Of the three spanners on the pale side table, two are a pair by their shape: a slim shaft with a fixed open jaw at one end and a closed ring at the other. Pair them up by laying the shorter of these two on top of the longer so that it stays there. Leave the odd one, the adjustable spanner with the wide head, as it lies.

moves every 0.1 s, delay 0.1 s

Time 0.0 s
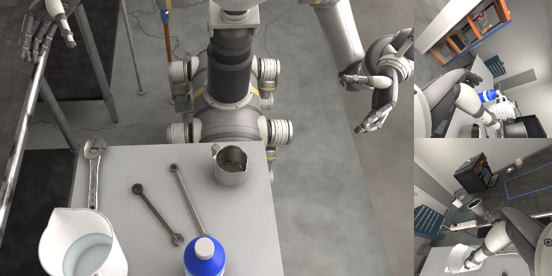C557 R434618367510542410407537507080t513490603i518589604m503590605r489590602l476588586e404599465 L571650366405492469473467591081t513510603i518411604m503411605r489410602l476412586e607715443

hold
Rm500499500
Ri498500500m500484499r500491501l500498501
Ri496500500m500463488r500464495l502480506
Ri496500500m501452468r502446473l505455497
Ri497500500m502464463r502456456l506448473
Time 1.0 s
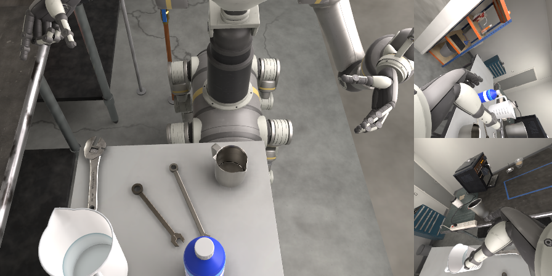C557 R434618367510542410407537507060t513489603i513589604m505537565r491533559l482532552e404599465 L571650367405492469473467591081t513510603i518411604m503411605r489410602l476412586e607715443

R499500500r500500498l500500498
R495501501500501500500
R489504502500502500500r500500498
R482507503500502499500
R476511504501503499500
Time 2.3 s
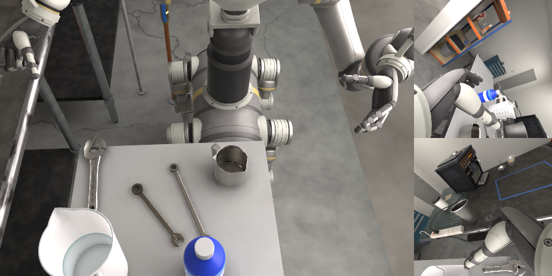C557 R412642368508550414409539515061t513489603i513589604m505537563r491533556l482532550e389634464 L571650367405492469473467591081t513510603i518411604m503411605r489410602l476412586e607715443

R519537482506491502500
R528532480506489504500e502536466
R534527479505488506500e506532462
R540519478503487507500e510523460
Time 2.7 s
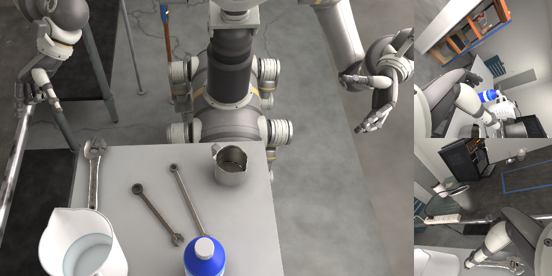C557 R422658360517558421406534505061t513489603i513589604m505537563r491533556l482532550e390649449 L571650367405492469473467591081t513510603i518411604m503411605r489410602l476412586e607715443

R542516480503487508500e513516460
R543509482502487510500e514510461
R541505485501488510500e514505465
R537502488501489509500e514501470
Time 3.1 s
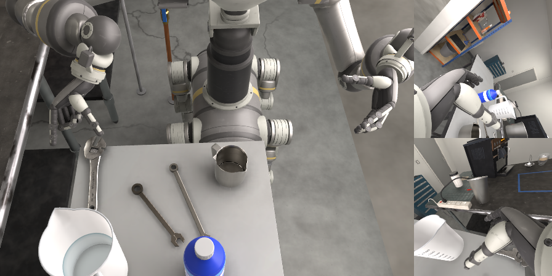C557 R441664352524564427403521487061t513489603i513589604m505537563r491533556l482532550e396655433 L571650366405492469473467591081t513510603i518411604m503411605r489410602l476412586e607715443

R532500491500490509500e514499474
R526499493500492508500e511498479
R520499495500494506500e509498484
R513499497499497504500e506498490
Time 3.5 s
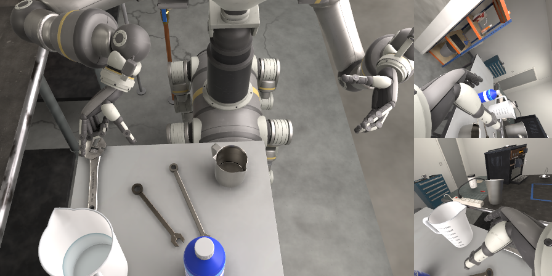C557 R454664348525568431404509474061t513489603i513589604m505537563r491533556l482532550e401654423 L571650366405492469473467591081t513510603i518411604m503411605r489410602l476412586e607715443

R506499499499499502500
hold
hold
hold
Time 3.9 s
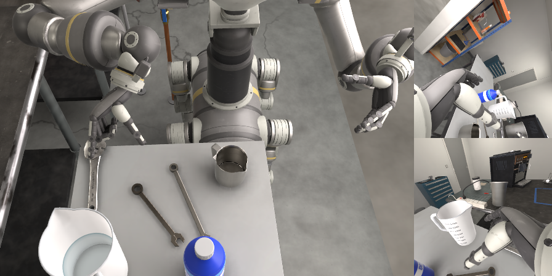C557 R456663348524568431404505472061t513489603i513589604m505537563r491533556l482532550e402654422 L571650367405492469473467591081t513510603i518411604m503411605r489410602l476412586e607715443

hold
R503507497501498501500t500503501i500497501
R506514494502496503500t500506501i500494501
R509520490503495504500t500509500i500491499
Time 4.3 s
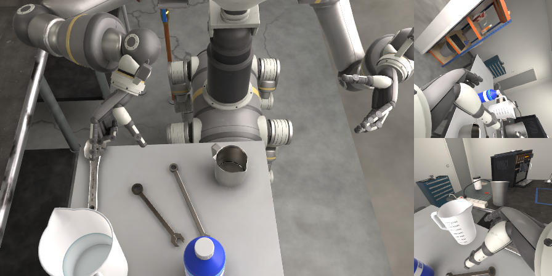C557 R458666346525569432405504469057t513492604i513586605m505537563r491533556l482532550e403655421 L571650367405492469473467591081t513510603i518411604m503411605r489410602l476412586e607715443

R511525489504494505500t500510495i500490494
R512527488504493505500t500511490i500490490
R511527489504493505500t500511487i500491488
R511527490504493506500t500510490i500491492
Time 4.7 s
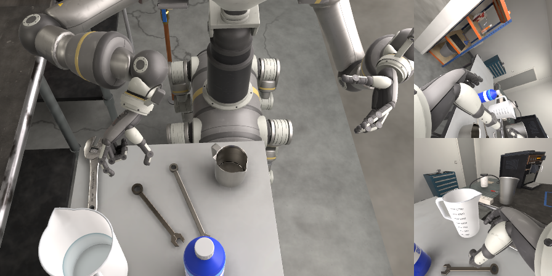C557 R463678342526575439408499460035t513506596i513572596m505537563r491533556l482532550e406659418 L571650366405492469473467591081t513510603i518411604m503411605r489410602l476412586e607715443

R510527490504493506500t500510495i500491496
R510528490504493505500t501510498i501490499
R508528490504493505500t501505500i501495500
R508528491504493505500i501495500
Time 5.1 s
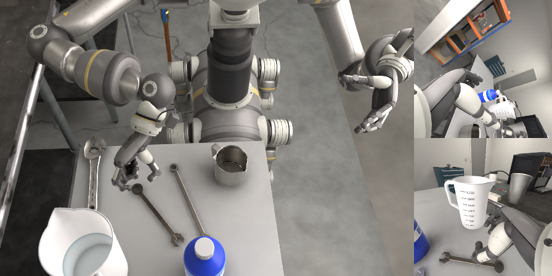C557 R466689338525580446413495452020t513516591i514562592m505537563r491533556l482532550e409662415 L571650366405492469473467591081t513510603i518411604m503411605r489410602l476412586e607715443

R508528493503494505500
R507525494503494505500
R505522495503495504500t500502500
R503518496502497503500t500503500
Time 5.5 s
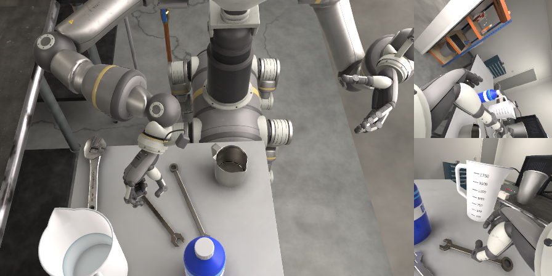C557 R470702335523585453419491443017t514518591i514558592m505537563r491533556l482532550e412666413 L571650366405492469473467591081t513510603i518411604m503411605r489410602l476412586e607715443

R503514497501498502500t500502500i500499500
R502510498t500503498i500495498m500500499r500501499l501500499
R501507499t500500499i499500500m500500499
Rt500501500i500501500m499500500
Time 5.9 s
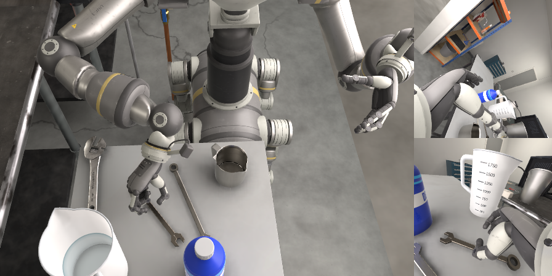C557 R470706334523586454420490441013t514521590i514556591m505537562r491534556l482532550e413668412 L571650366405492469473467591081t513510603i518411604m503411605r489410602l476412586e607715443

Rm500500501
Rl500500501
hold
R500502500
R501510501500499500500
R502519502
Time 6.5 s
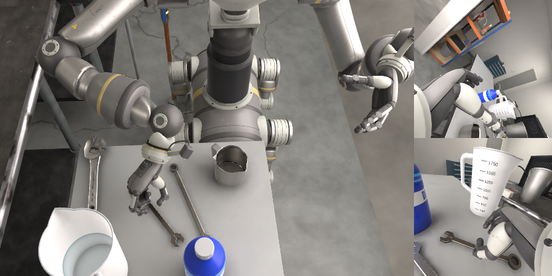C557 R471707334523586454420490441013t514521591i514558591m505537563r491534555l482533550e414669412 L571650367405492469473467591081t513510603i518411604m503411605r489410602l476412586e607715443

R501521501
R501519501
R500513501
R500509500e501500498
